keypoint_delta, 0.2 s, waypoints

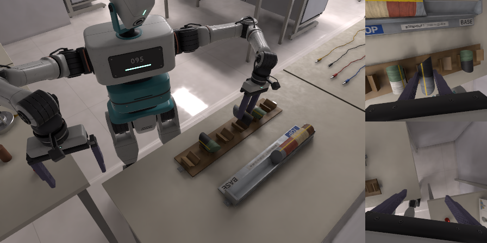R -312 615 389, 0 100 0, -94 0 -34, 128. L 250 792 796, -22 96 -16, -77 -27 -58, 47. Base. Camera 874, -2 72 69, 100 3 0

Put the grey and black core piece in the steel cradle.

R500500501 L505468471511511532509497504 B500500500
